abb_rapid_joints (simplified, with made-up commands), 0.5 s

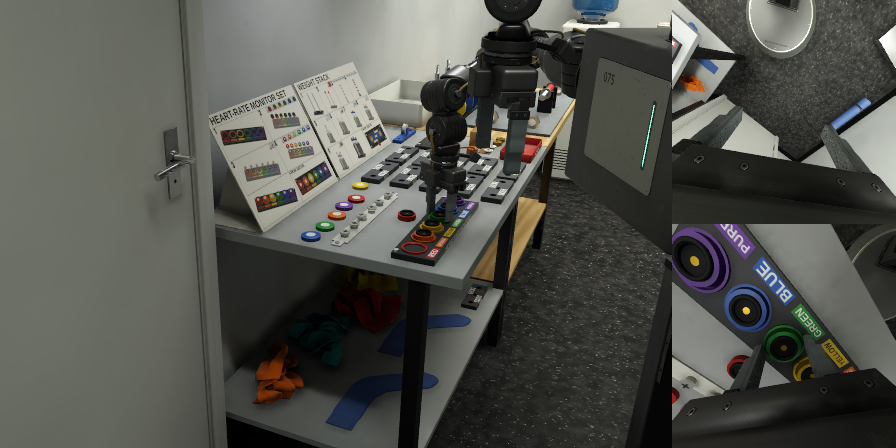R joints 81 93 -109 123 -66 -15 88, 261 -529 35, 0 0 -100, -50 87 0, 54. L joints 155 13 -125 125 -39 43 -158, 371 110 385, 0 0 -100, 0 100 0, 110. Torso joints 745. Base. Camera 696 990 656, -11 -92 -39, -99 11 2
T_ROB_R: MoveAbsJ [80.5,92.6,-108.6,123.4,-65.8,-14.6,87.6], v10, fine, tool0;
T_ROB_R: g_MoveTo 53.6;
T_ROB_L: MoveAbsJ [154.9,13.0,-124.7,125.4,-39.1,42.6,-157.5], v10, fine, tool0;
T_ROB_L: g_MoveTo 110.0;
Set_torso [745.0];
Set_base [0.0,0.0,0.0];

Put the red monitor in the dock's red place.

T_ROB_R: MoveAbsJ [82.9,93.6,-104.8,124.3,-71.5,-11.6,88.7], v50, fine, tool0;
T_ROB_R: g_MoveTo 59.5;
Set_base [-0.1,0.0,0.0];
